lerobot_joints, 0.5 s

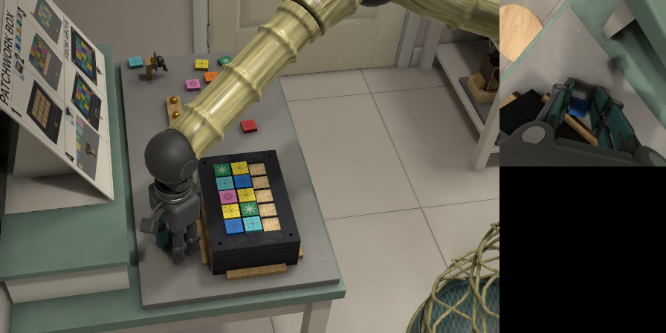R joints 115 -9 51 63 -46 -68 4, 829 244 841, 0 0 -100, 77 -64 0, 37. Torso joints 487. Camera 612 1012 1916, 8 -67 -74, -99 -15 3
{"j1.pos": 114.8, "j2.pos": -9.1, "j3.pos": 50.8, "j4.pos": 63.3, "j5.pos": -45.5, "j6.pos": -67.9, "j7.pos": 4.3, "grip.pos": 33, "t1.pos": 487.0}

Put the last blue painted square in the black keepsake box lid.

{"j1.pos": 114.8, "j2.pos": -9.1, "j3.pos": 50.8, "j4.pos": 63.2, "j5.pos": -45.5, "j6.pos": -67.9, "j7.pos": 4.3, "grip.pos": 24, "t1.pos": 487.0}
